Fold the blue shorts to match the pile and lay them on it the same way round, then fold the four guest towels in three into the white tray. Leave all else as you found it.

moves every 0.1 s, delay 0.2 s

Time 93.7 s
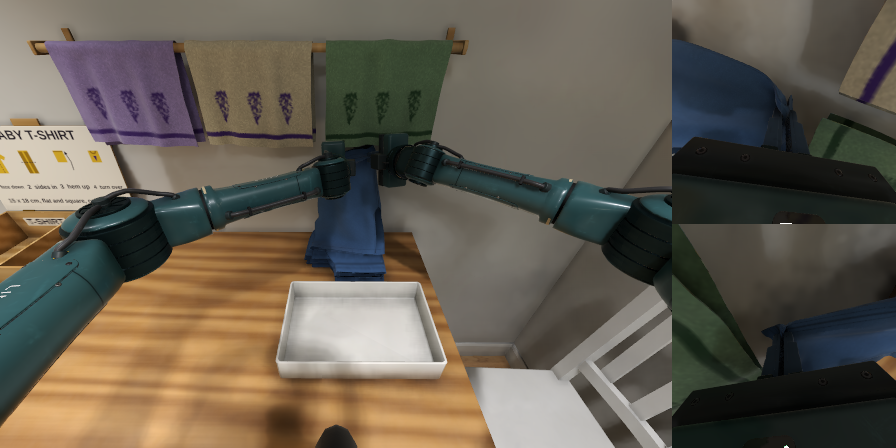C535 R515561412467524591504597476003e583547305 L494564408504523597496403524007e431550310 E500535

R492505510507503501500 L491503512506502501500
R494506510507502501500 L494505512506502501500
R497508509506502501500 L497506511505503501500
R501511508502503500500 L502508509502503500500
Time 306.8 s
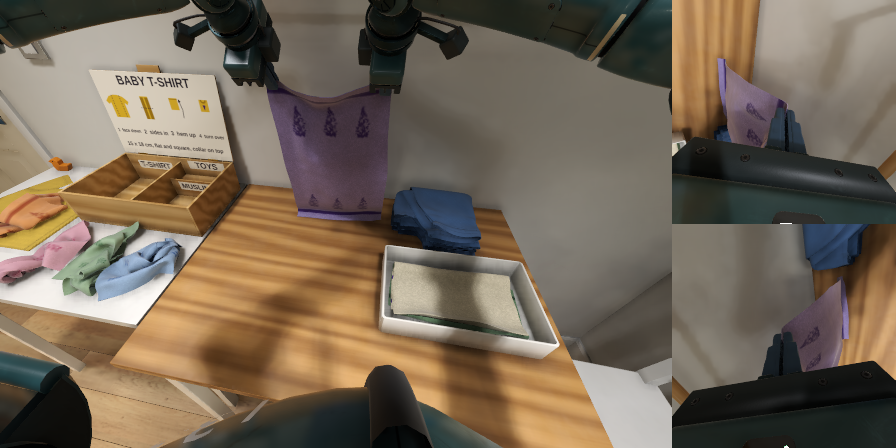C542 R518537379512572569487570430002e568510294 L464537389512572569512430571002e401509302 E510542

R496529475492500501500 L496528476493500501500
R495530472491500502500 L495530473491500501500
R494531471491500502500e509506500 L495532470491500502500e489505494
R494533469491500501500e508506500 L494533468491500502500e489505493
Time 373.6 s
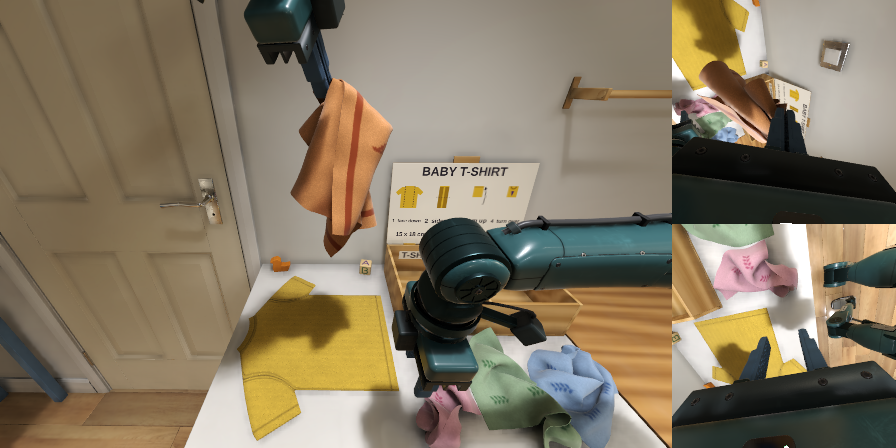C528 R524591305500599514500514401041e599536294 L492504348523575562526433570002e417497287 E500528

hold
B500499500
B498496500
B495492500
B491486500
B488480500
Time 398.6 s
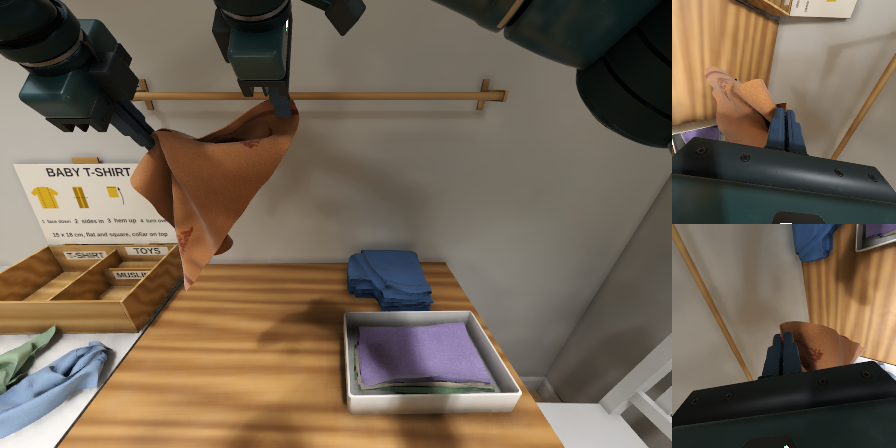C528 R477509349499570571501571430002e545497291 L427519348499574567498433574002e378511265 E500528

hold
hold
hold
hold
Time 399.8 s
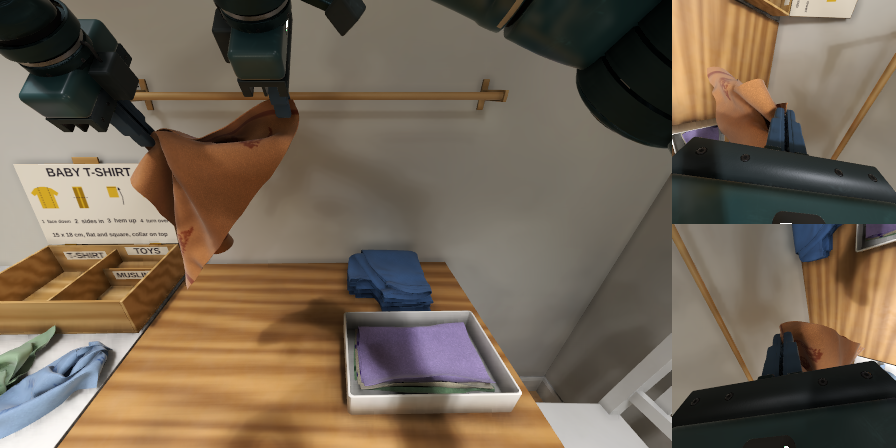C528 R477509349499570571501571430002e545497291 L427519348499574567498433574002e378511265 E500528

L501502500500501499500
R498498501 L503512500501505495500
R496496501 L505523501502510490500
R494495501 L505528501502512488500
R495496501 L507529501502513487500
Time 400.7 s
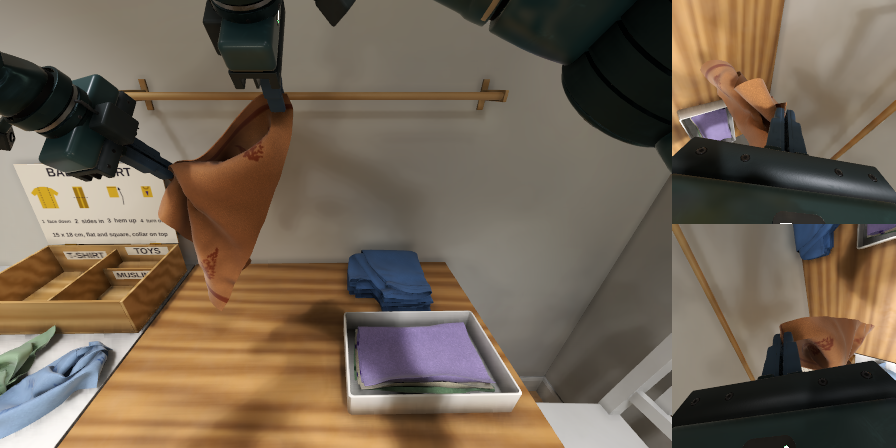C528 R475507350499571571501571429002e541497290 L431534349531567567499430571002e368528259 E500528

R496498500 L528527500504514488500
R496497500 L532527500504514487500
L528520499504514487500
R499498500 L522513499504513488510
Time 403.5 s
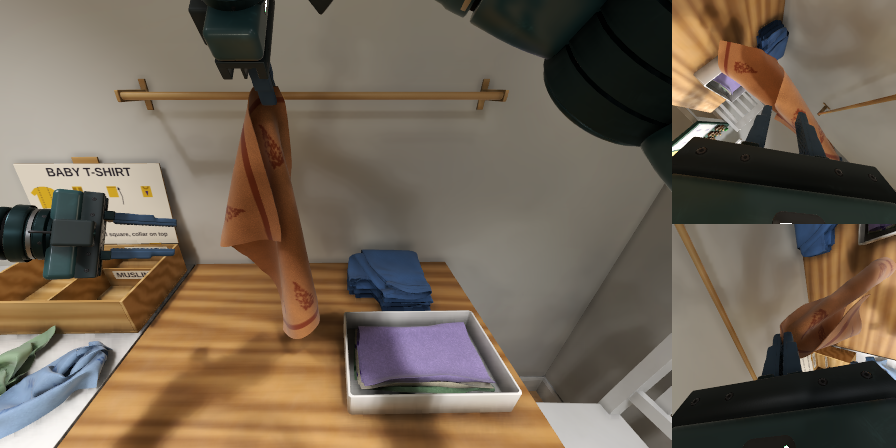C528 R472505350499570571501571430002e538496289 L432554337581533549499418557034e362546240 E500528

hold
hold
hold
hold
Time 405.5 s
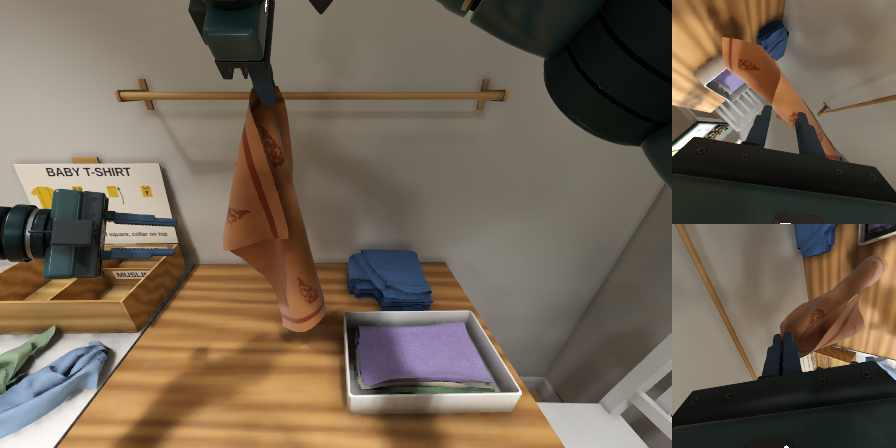C528 R472505350499570571501571430002e538496289 L432554337581533549499418557034e362546240 E500528

hold
hold
hold
hold
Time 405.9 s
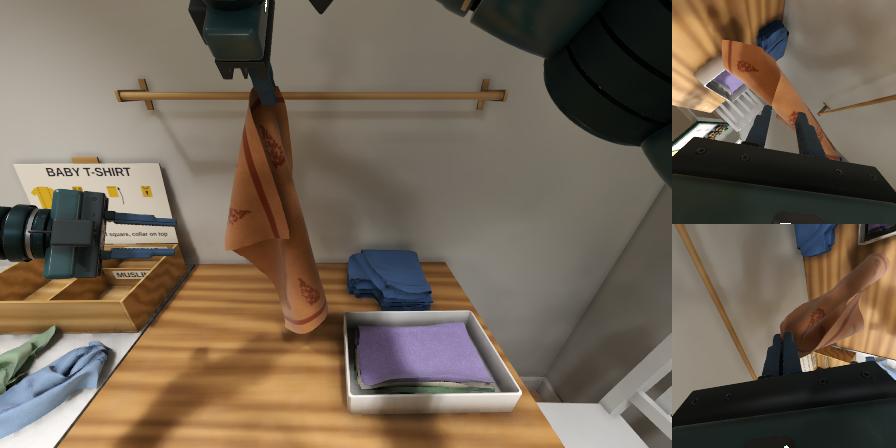C528 R472505350499570571501571430002e538496289 L432554337581533549499418557034e362546240 E500528

hold
hold
hold
hold
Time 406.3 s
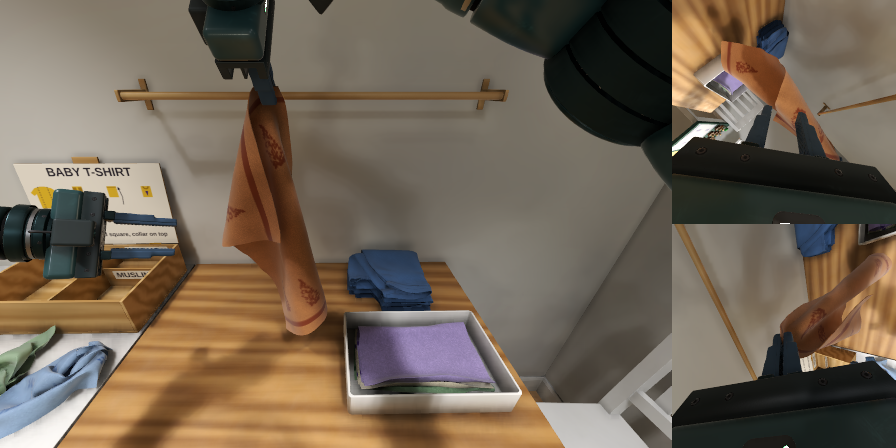C528 R472505350499570571501571430002e538496289 L432554337581533549499418557034e362546240 E500528

hold
hold
hold
hold
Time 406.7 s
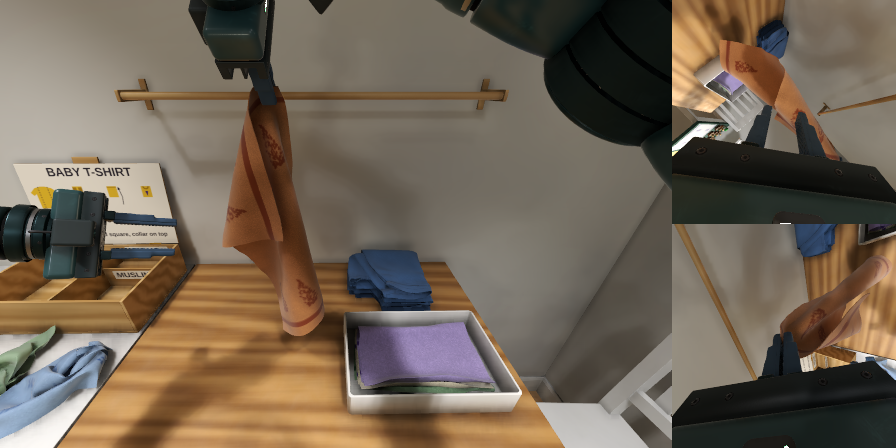C528 R472505350499570571501571430002e538496289 L432554337581533549499418557034e362546240 E500528

hold
hold
hold
hold
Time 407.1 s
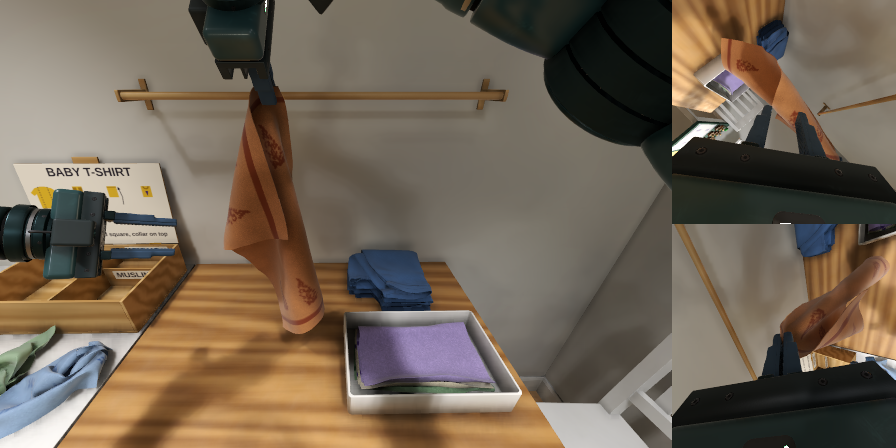C528 R472505350499570571501571430002e538496289 L432554337581533549499418557034e362546240 E500528

hold
hold
hold
hold
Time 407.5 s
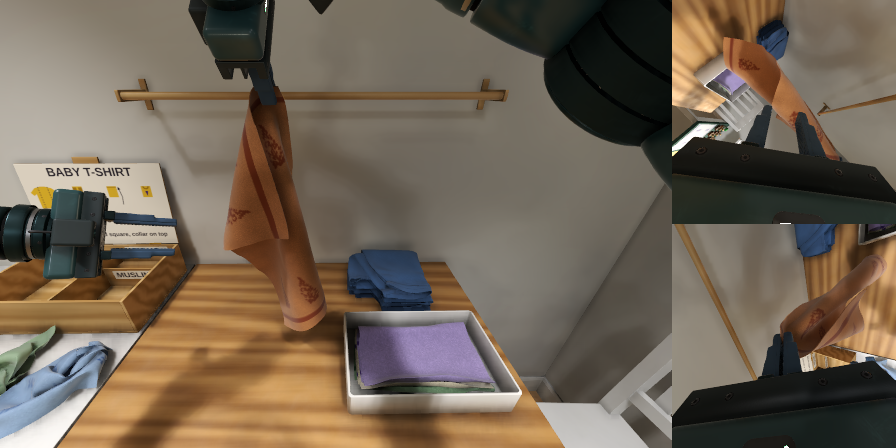C528 R472505350499570571501571430002e538496289 L432554337581533549499418557034e362546240 E500528

hold
hold
hold
hold
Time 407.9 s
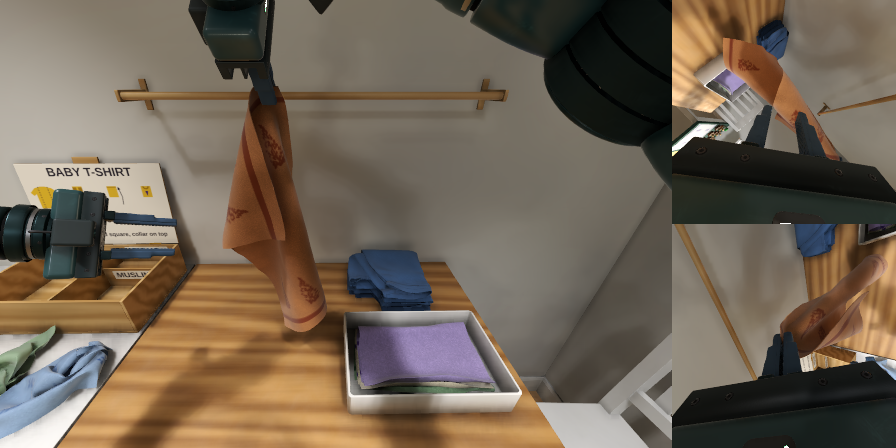C528 R472505350499570571501571430002e538496289 L432554337581533549499418557034e362546240 E500528

hold
hold
hold
hold
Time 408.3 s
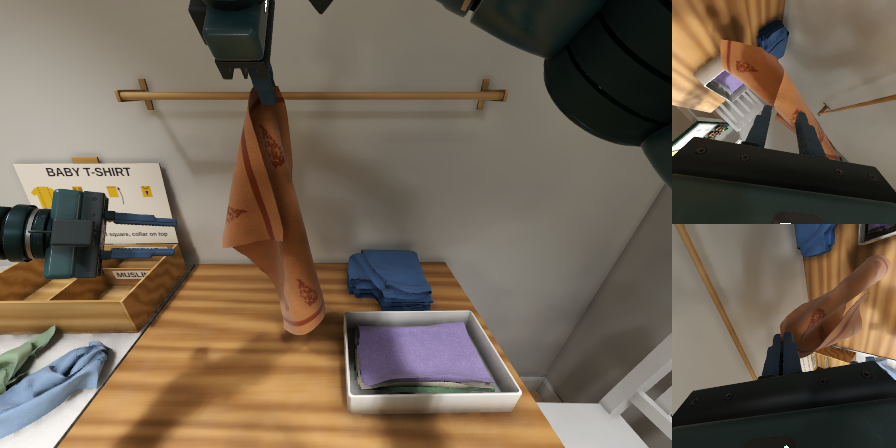C528 R472505350499570571501571430002e538496289 L432554337581533549499418557034e362546240 E500528

hold
R504498501501503500500 L503502498497496504500
R508496503502507500500 L506504497494492508500
R511495504503508499500 L509504496493489510500
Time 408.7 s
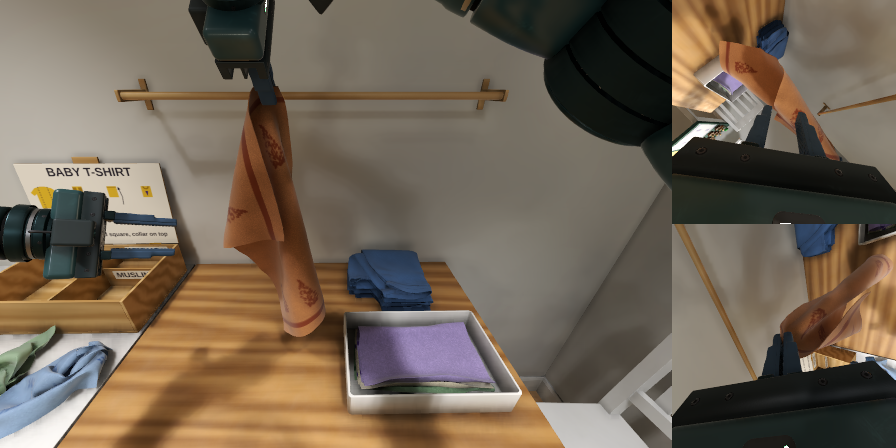C528 R472505350499570571501571430002e538496289 L433554337581533549499418557034e362546240 E500528

R511495504503508499500 L510504496493489510500
R511495504503508500500 L511504496493489510500
R511495504503508500500 L512504496492489510500
R511496504503508499500e497496495 L513504496492489509500
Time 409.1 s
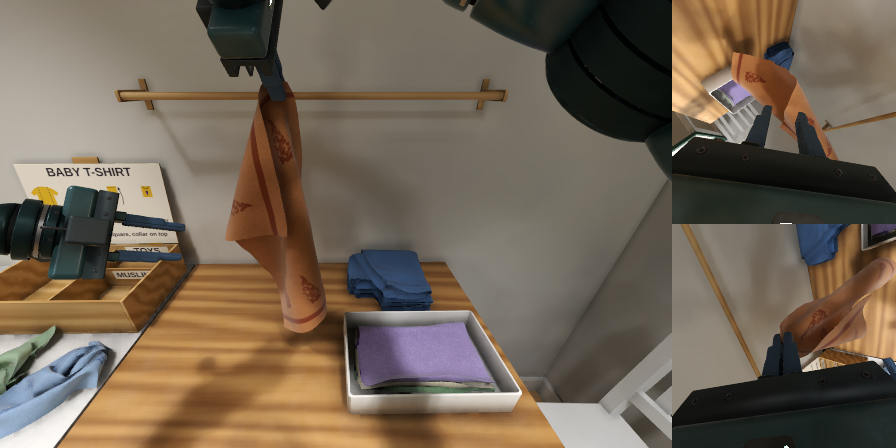C528 R477503351508568573494574433002e538495288 L436556335567549556501424565034e362545242 E500528

R510497504503508499500e496496495 L513503496493489509497
R509498504503508500500 L513502495493489509500e506485522
R510498504503508500500 L515501495494488509500e508482525
R511499504503508499500 L518501495497486503500e509484522
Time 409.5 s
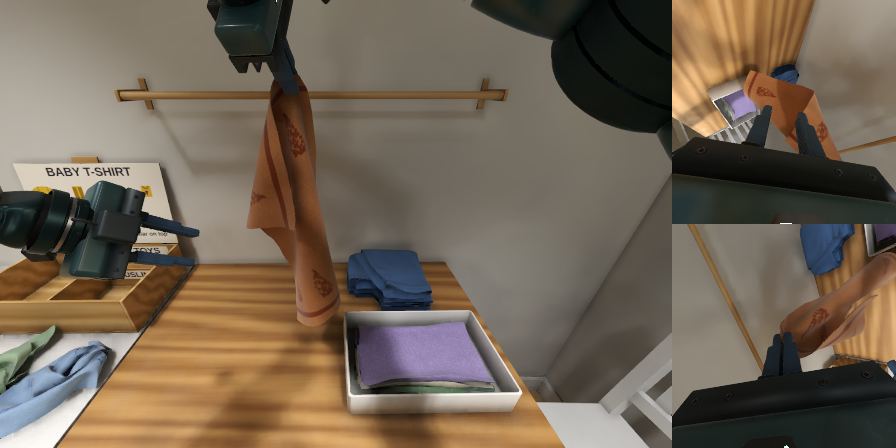C528 R481501353517564575487577437002e537494287 L442557334551563559500432573031e364540250 E500528

R510499504502508499500 L520500495500483497500
R510499504502507499500 L523498494501481494500
R510500504502507499500 L526498494501481494500
R512500505502507499500 L530498493501481494500
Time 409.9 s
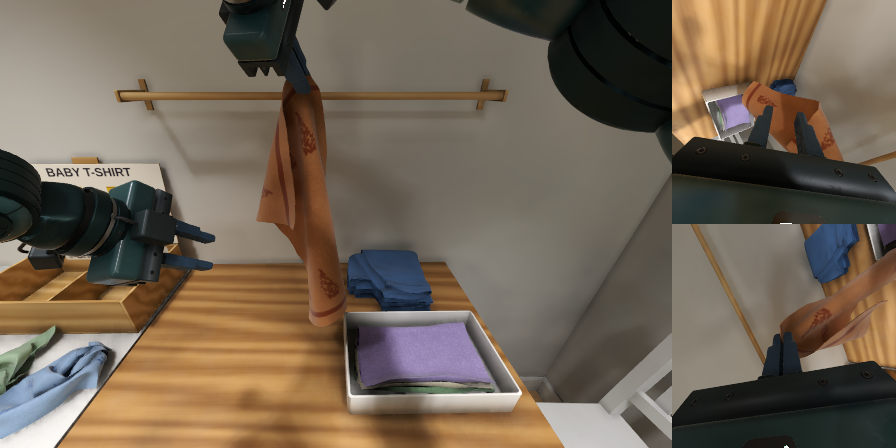C528 R485501355526562574480579442002e536494286 L450557331535567566485435574031e367534259 E500528

R511500506502507499500 L531497493502481494500
R510500505503507499500 L531497493502481494500
R510500505503507499500 L531497493502481493500e544471542
R510499504502506499500 L531497493502481493500
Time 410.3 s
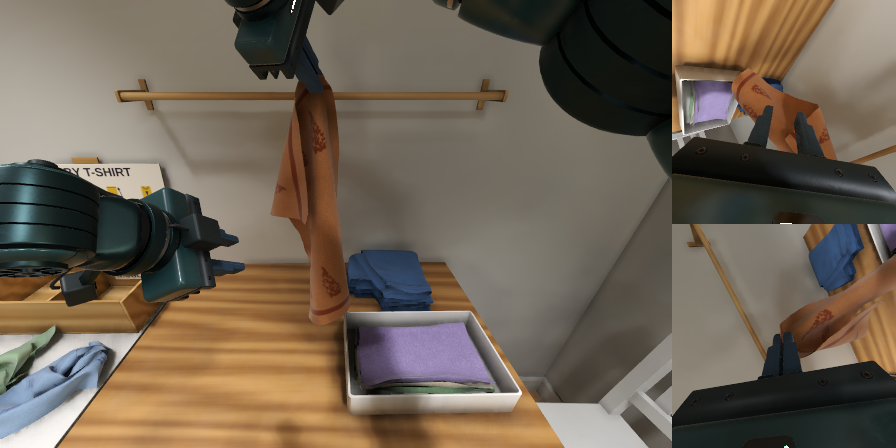C528 R490501357534559573476581446002e535495287 L462556329521563575461435565031e379525276 E500528

R509499504502507499500 L530497494502481494500
R508500504502507499500 L528497495502481494500
R507500503503507499500 L525497495502481494500
R506499502503507499500 L522497496502481494500e552481515
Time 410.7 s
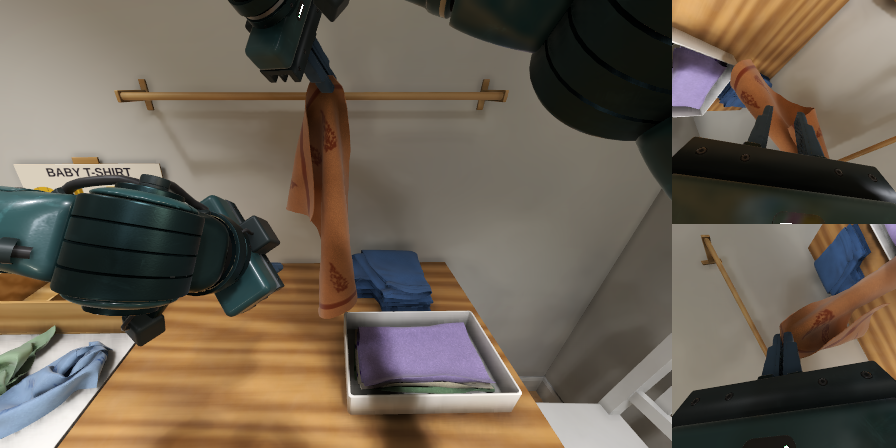C528 R494501359542556571472583451002e533496287 L475555326504559581440437549031e401515292 E500528

R505499502502506499500 L520497498502482494500e546475504
R503500501501504499500 L517496500505486492500e537475497
R502500501501503499500 L516495502508489490500e530478494
R502500501501502499500 L515496504510491489500e526481493
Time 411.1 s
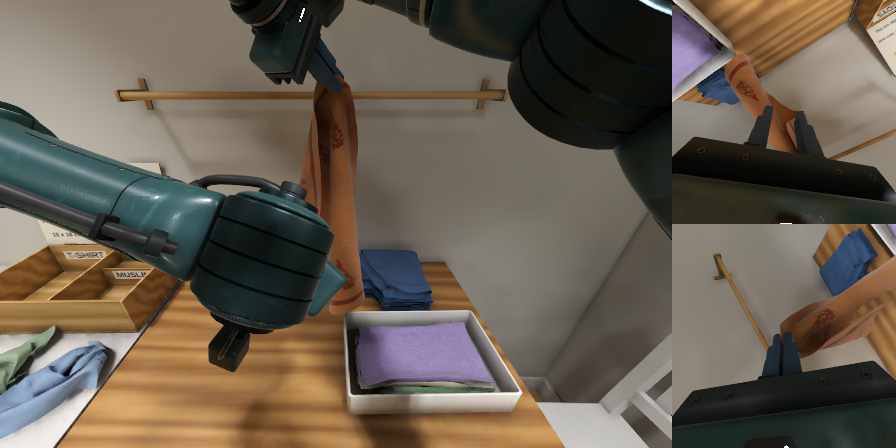C528 R496500360549553569469585457002e530496287 L484553325488556582424442529031e420505295 E500528

R502500502501502499500 L515496505510492489500e526484493
L514495506510492489500e524489496
R501500501501502500500 L514494507510491489500e524491496
R501500501 L512494508510491489500e525489493
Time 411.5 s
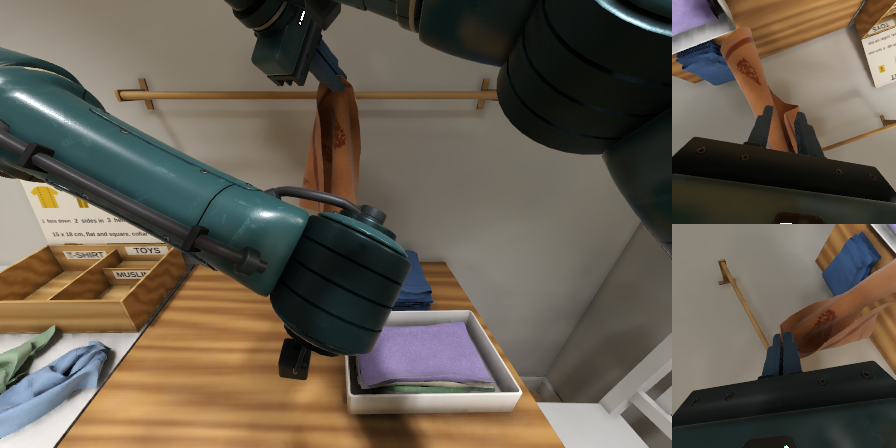C528 R497501360552552568469585459002e529497287 L490552326484546587413452510031e431499293 E500528

R502500501500502500500 L512494509510491489500e525489491
R502500500500502499500 L510494511511492489500e522493494
R501501500501502499500 L509495512510492489500e521495495
L507494513510492489500e521494493
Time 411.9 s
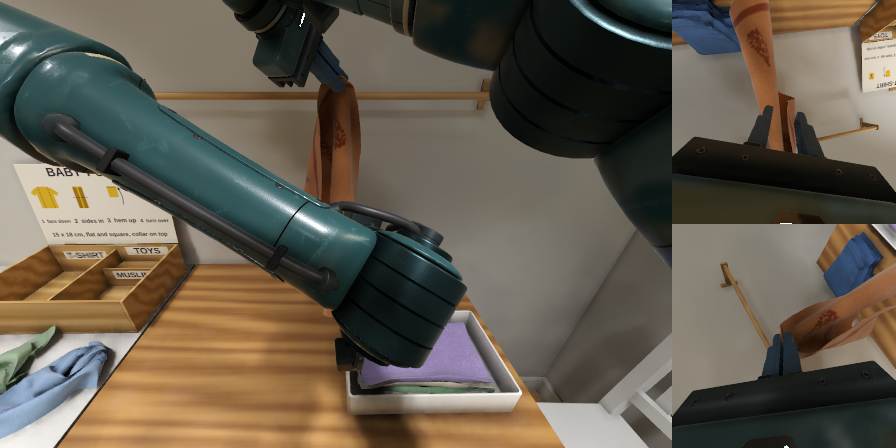C528 R498501361554552567468586460002e528498287 L495549330479536591406466491031e442495290 E500528

R501500500501502500500 L506494513510491489500e520498495
R501499500 L505494514510491490500
L503494515510492490500
R500500500500501500500 L502496510507495493500
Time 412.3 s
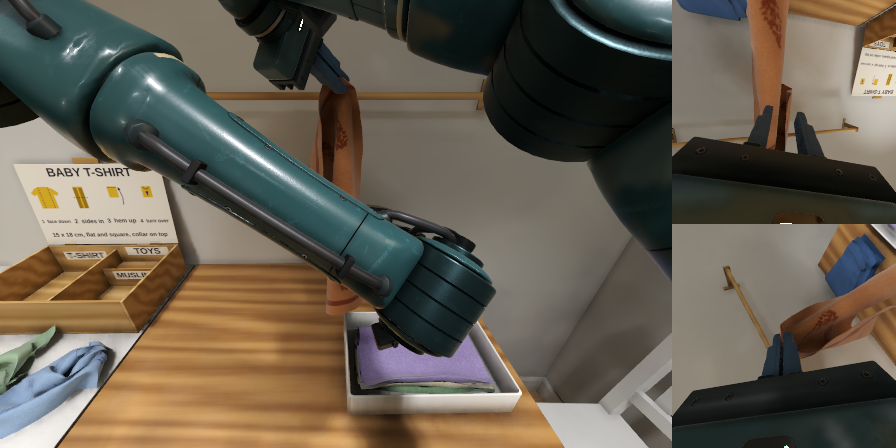C528 R498501361556550566467586462002e527498287 L498547335472526593404484475031e450495288 E500528

R500500500
hold
hold
hold
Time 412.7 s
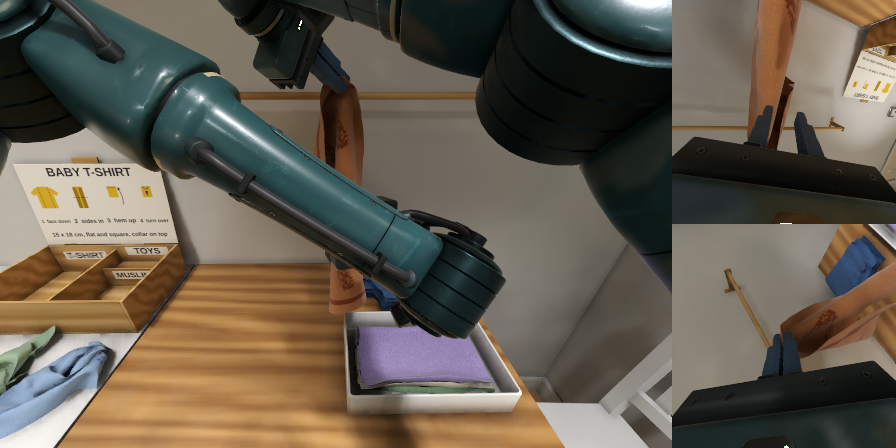C528 R498501361557550565467586462002e526498287 L499546339468520592405494468031e452496289 E500528

hold
hold
hold
hold
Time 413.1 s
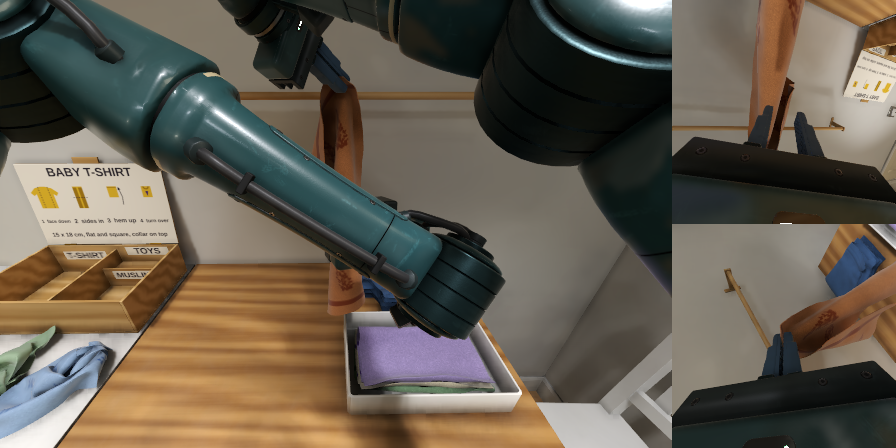C528 R498501361557550565467586462002e526498287 L499546339468521593405494469031e452496289 E500528

hold
hold
hold
hold
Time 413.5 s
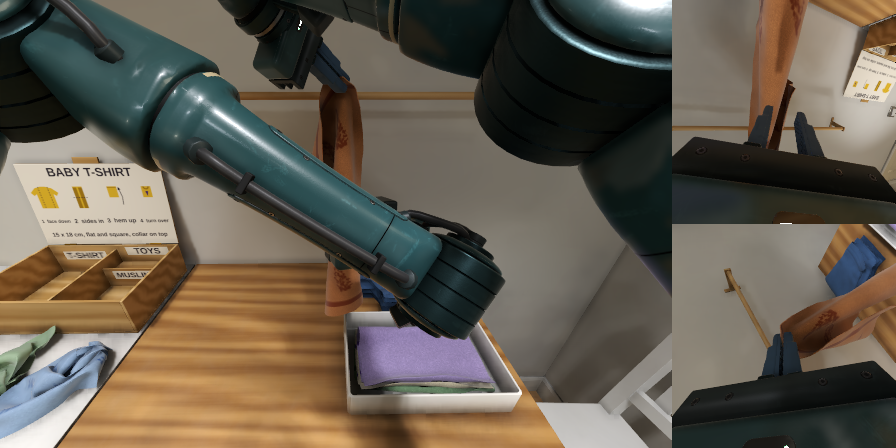C528 R498501361557550565467586462002e526498287 L499546339468521593405493469031e452496289 E500528

hold
hold
hold
hold
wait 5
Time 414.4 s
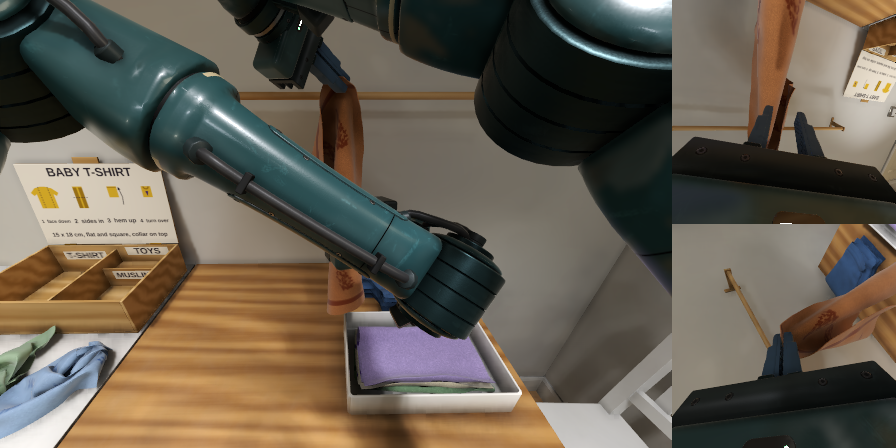C528 R498501361557550565467586462002e526498287 L499546339468521593405493469031e452496289 E500528

hold
hold
hold
L493502508500500500497
L487504515500500500495
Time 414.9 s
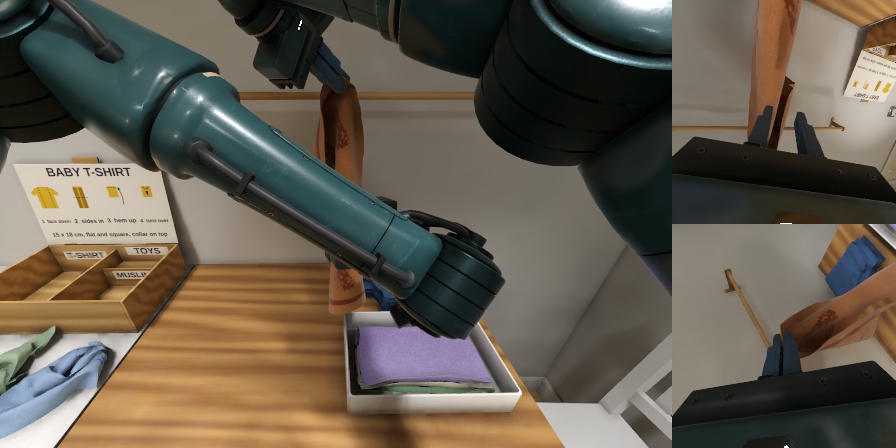C528 R498501361557550565467586462002e526498287 L499546339468521593405493469031e452496289 E500528

L484505519
L486505518
L488504517
L490504517500500500497e492502502
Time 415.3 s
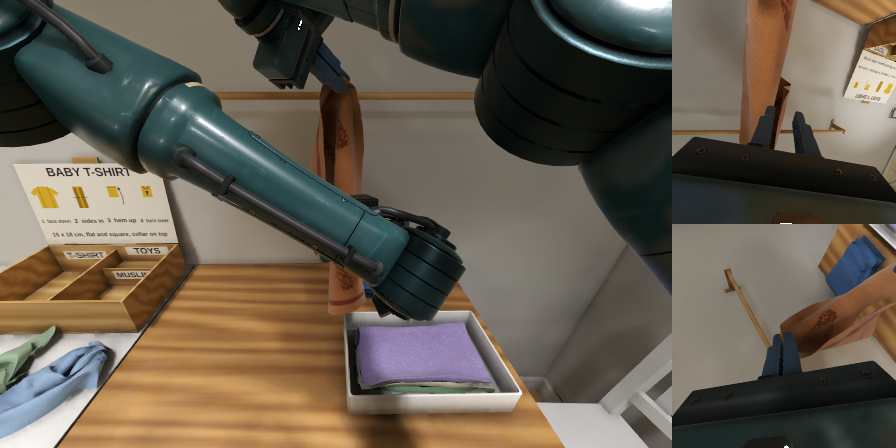C528 R498501361557550565467586462002e526498287 L493547346468521592405493469026e446497291 E500528

L491504517e494502502
L492504517e494503503
L493504516
L494504516
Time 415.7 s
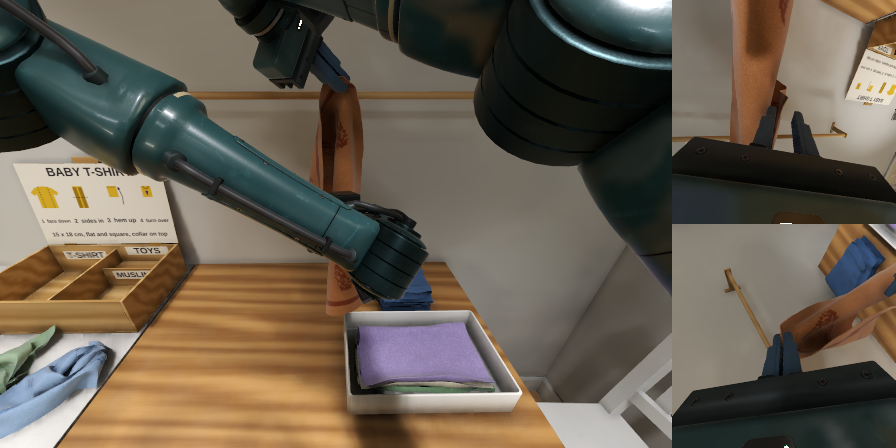C528 R498501361557550565467586462002e526498287 L489549353468520592405493469023e443498292 E500528

L496504516
L497503515
L498502509
hold
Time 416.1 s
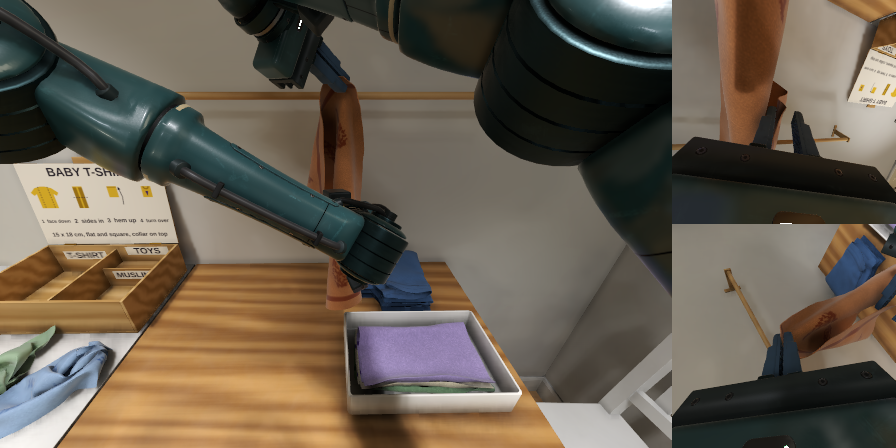C528 R498501361557550565467586462002e526498287 L487550360468520592405493469023e442501294 E500528

hold
hold
hold
hold
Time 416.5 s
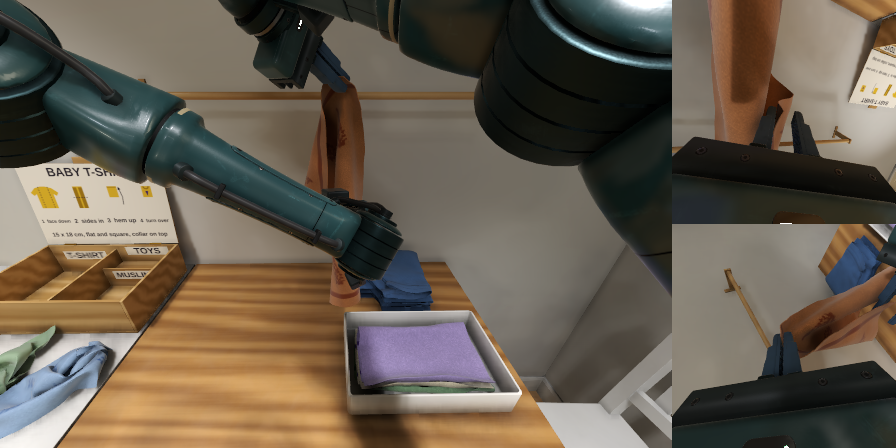C528 R498501361557550565467586462002e526498287 L487551360468520593405493469023e441501295 E500528

hold
hold
hold
hold
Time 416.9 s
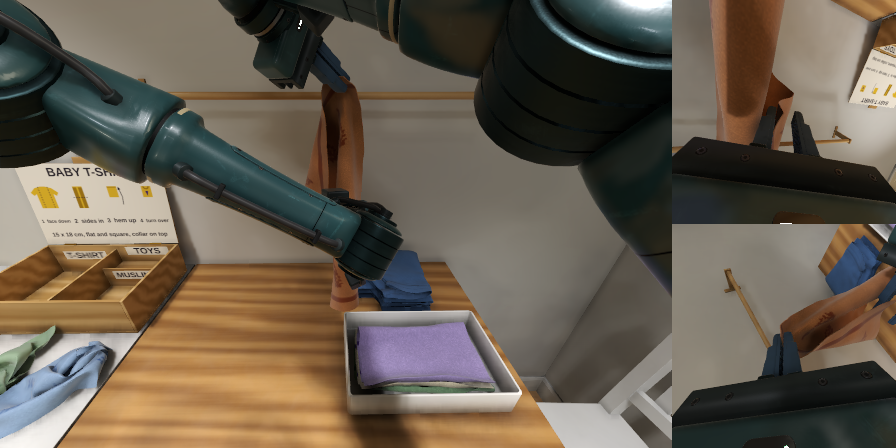C528 R498501361557550565467586462002e526498287 L487551360468520593405493469023e441501295 E500528

hold
hold
hold
hold
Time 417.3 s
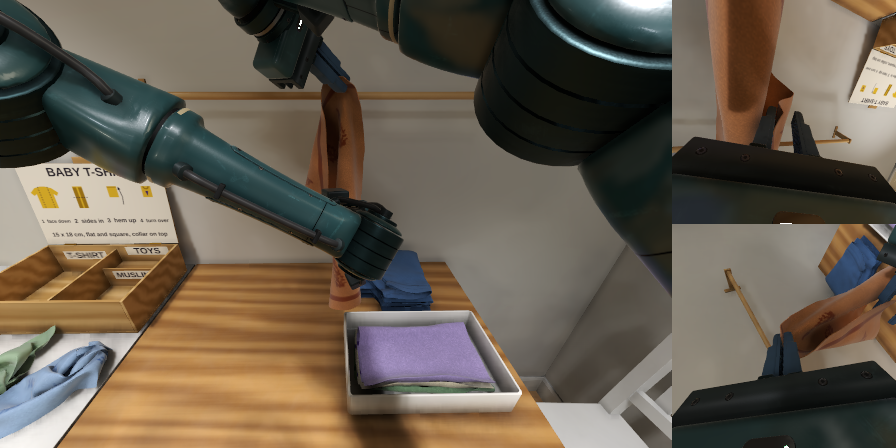C528 R498501361557550565467586462002e526498287 L487551360468520593405493469023e441501295 E500528

hold
hold
hold
hold
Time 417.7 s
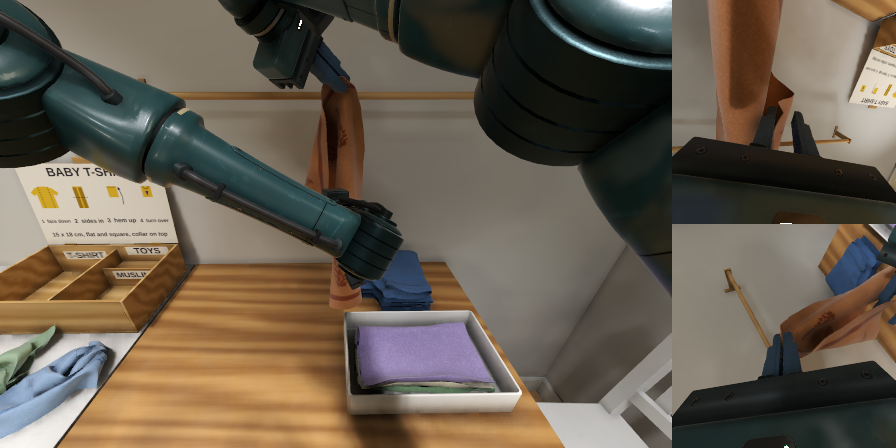C528 R498501361557550565467586462002e526498287 L487551360468520593405493469023e441501295 E500528

hold
hold
hold
hold
